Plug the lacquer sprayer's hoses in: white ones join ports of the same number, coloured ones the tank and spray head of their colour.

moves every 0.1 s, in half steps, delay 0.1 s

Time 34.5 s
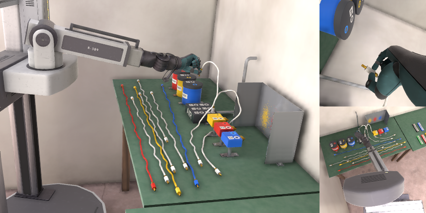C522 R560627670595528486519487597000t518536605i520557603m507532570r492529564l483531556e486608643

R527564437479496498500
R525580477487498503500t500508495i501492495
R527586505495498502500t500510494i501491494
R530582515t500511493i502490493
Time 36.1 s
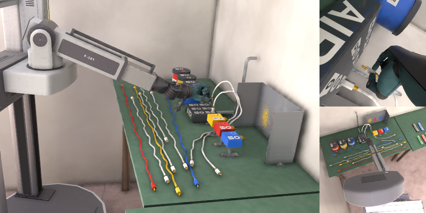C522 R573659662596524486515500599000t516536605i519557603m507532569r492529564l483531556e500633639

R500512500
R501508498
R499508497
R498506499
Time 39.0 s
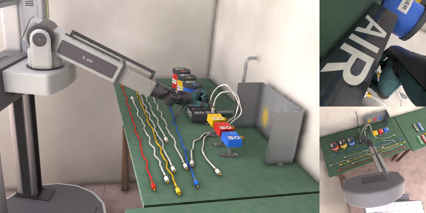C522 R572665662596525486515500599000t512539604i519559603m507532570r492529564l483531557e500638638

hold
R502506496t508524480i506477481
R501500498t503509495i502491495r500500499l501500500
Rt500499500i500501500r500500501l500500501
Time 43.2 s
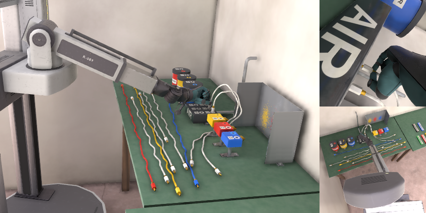C522 R574662663596525486514499599000t516539603i519556603m507532570r492528566l484531557e501635639

R502518492
R501518494
R504516496
R507512495
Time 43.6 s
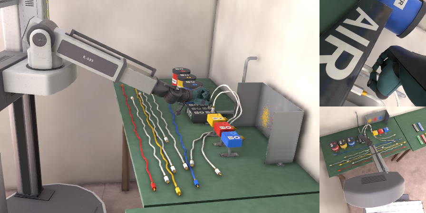C522 R573662663596525486515499599000t516539603i519556603m507532570r492528565l484531557e500636639

hold
R506512492
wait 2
R505506494t504519487i504482486m500500502r500501499l500500501
R504500496500500500500t503509494i502492494m500502505r500501504l501499504
R504500496t501495500i499506501m500502509r499501506l500500508
R497500496t501490502i498511502m500502509r499502511l499502512
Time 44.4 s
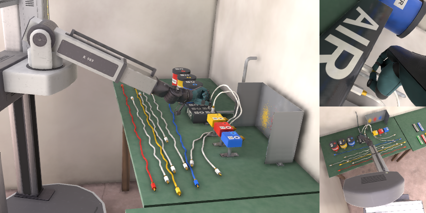C522 R574662662596525486515499599000t517539603i520556603m507533573r492529568l484530559e500635639

R470496501t500488503i497512503m499503509r499502508
R438488507t500492502m500501504
R416466511t500498499i499502501m500501503
R414444510502502501500i500499500m500501502l500500502
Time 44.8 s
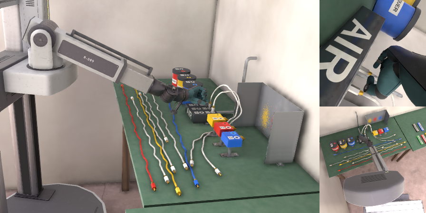C522 R565660663596525486515499599009t517527605i517568605m507536582r491531578l482532569e489631640

R445422494513512506500m500501503
R479414476524524514500
R497440452537536523500
R501476431546546528500m500500502
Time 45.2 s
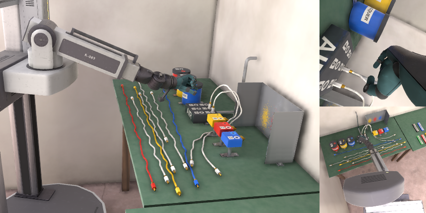C522 R554644661591535478527489596008t517528604i518567605m507536585r491531578l482532570e479616640

R499494421549550527500
R498500420550552525500
R498498420552554522500
R498498420551554519500
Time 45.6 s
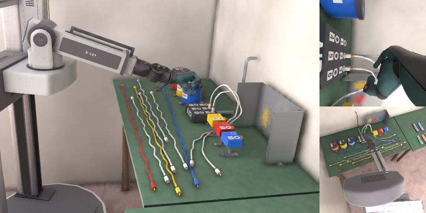C522 R553644644571562466563466570008t517528604i518567605m507536587r491531578l482532570e477611636

R496496419552554517500
R496494419551556514500
R493496420551558510500
R491496419550560507500
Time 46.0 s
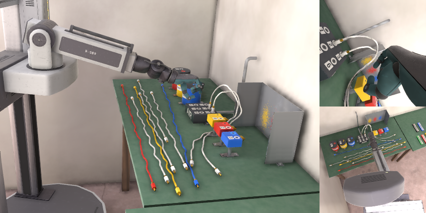C522 R550644628548582470587457523008t517528604i518567605m507536587r491531578l482532570e478606631

R490496421551562506500
R490496423547562504500
R486498426547562501500
R484500425546564498500
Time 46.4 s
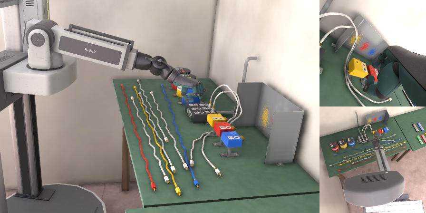C522 R547643613535592484586462466008t517528604i518567605m507536587r491531578l482532570e480601625

R481498426544564497500
R477500426542564497500
R472502427540568496500
R468502430538568495500
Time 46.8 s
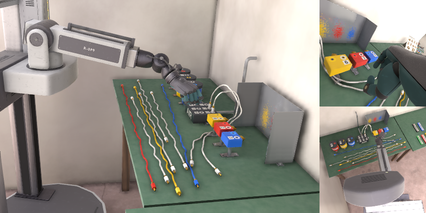C522 R541643596534594501552482416008t517528604i518567605m507536587r491531578l482532570e482597618

R467502432536568496500
R467504432534570495500
R467506432530572495500
R469510433530572495500
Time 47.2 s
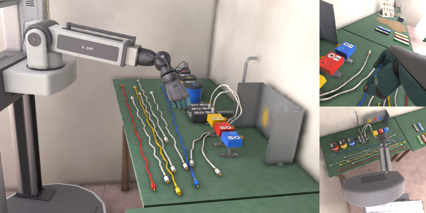C522 R535643583540591506509502400008t517528604i518567605m507536587r491531578l482532570e485594610

R476516432527574496500
R486518430523574498500
R499524430521574499500
R510532431518576500500
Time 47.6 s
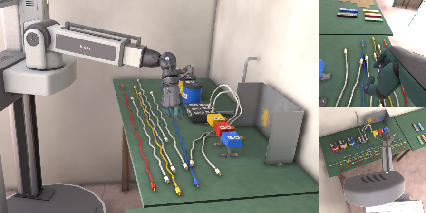C522 R530645569545589499456521413008t517528604i518567605m507536587r491531578l482532570e494594599

R519544431515576505500
R525554432513576509500
R526564439510570512500
R523572449508564515500
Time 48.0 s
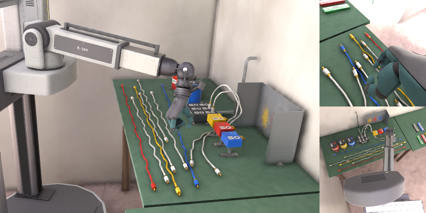C522 R533655554537591485416527453008t517528604i518567605m507536587r491531578l482532570e516601583

R515566465504546513500
R509556478502528510500
R504532488
R500512496
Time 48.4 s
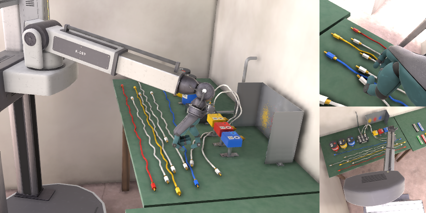C522 R536669547524595478404520481008t517528604i518567605m507536587r491531578l482532570e527612574

R500500500500500500500
hold
R501502498t500501500i500498500
R494518490i500498499
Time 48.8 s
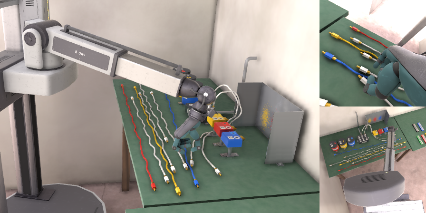C522 R536669546523595478404520481008t517529604i518567605m507536587r491531578l482532570e527612574

R489534481502500501500t501509497i502491496m500499498r500500497l501500499
R490540479t500502500i500498500m499500500r500500499l500500501
R492540485t501504498i501495498m500500499r500500499l501500500
R496532491t500498502i499503502m500500501r500500501l500501502
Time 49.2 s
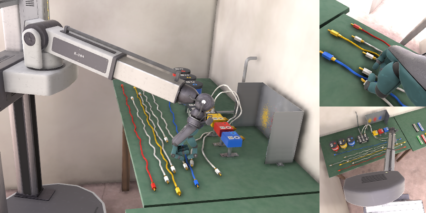C522 R534677543523595478404519482001t518533603i519561604m506536586r491531578l482532570e526619571

R499522497t500499501m500500501l500501501
R500514500
R500506500r500500499
R498504499
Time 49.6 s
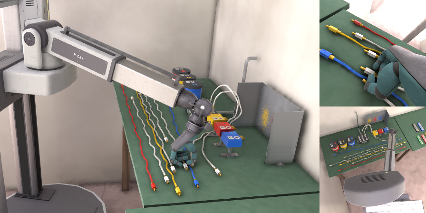C522 R533680542523595478404519482002t518532604i518564605m506536587r491531579l482532570e525622570

R495504497t499499501
R495504497
R495504497
R496506498
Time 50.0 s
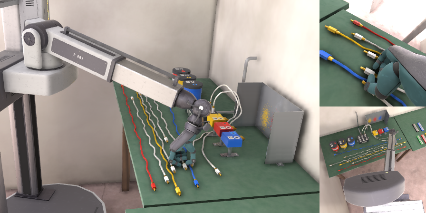C522 R532681542524595478404520482003t518532604i518564605m506536587r491531578l482532570e524622570

R498508499
hold
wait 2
Rt499503500i500497499
Rt500505500i501495499
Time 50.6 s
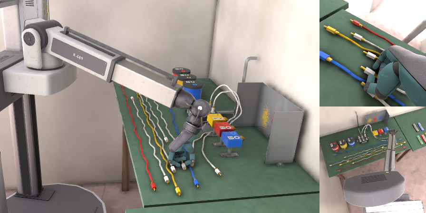C522 R531681542524595478404520482003t518531604i518564605m506536587r491531578l482532570e524622570

hold
Ri501495499
Rt500504500i501495499
Rt500501499i500499500
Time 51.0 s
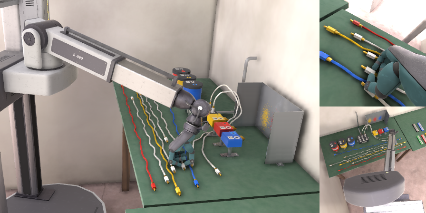C522 R532681542524595478404520482000t518534605i519558604m506536587r491531578l482532570e524622570

Rt500503497i500497498m500500498r500499498l501500499
Rt500506495i501495496m500498496r500499496l501499496
R503500499t500507496i501493496m500498496l502499496
R503492499m500498496r500499496l502499496
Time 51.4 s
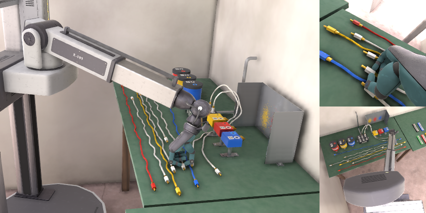C522 R532681542524595478404520482000t519535604i519557603m506535584r491531576l482532568e524622570

R503482499t500505497i501495498m500498496r500499496l502500496
R500476500t499502497i500498499m500498496r500499496l501499496
R500472500i500499499m500499496r500499496l501499496
R500468500m500499496r500499496l500500497
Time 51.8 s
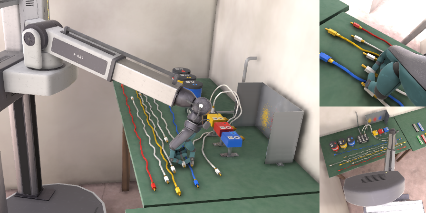C522 R532677542523595478404519482000t518535604i519557603m507533580r492530572l484531562e524618570

R500472500t499501498m500499496r500499496
R500484500t500501499m500500497r500500496
hold
hold
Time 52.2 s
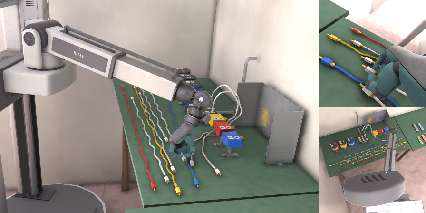C522 R532672542523595478404519482000t518535604i519558603m507532575r492529568l483531559e524615570

Rt500503498i501496499m500500499r500500497
hold
R501502498
hold
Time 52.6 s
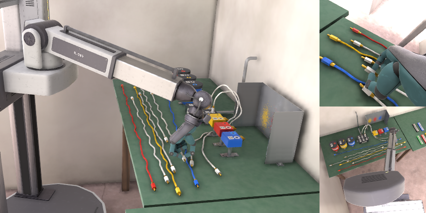C522 R532673542523595478404519482000t518536604i519558604m507532574r492529567l483531559e524615570

R500502500
hold
hold
hold
R495482531504498496500t500504497i501495498
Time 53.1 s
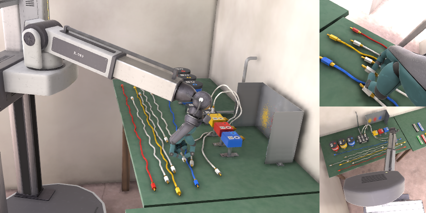C522 R532673542523595478404519482000t518536604i519558604m507532574r492529567l483531559e524615570

R492466565510492489500t500506496i501493496m500500499
R494462587518486478500m500500497r500500497l501500499
R503466596528480467500t500508494i501492495
R510472599533478461500t500510493i501491495r500500497
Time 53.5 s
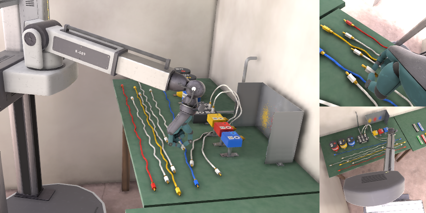C522 R531666560539592493410537476000t518536605i519557603m507532572r492529566l483531558e513605581

R516476598535478457500t501512492i502489494m500500498r500500497
R519480595536482455500t501513491i503488493
R518482592538486456500t501515489i503487491
R518482592538490456500t501516488l501500500
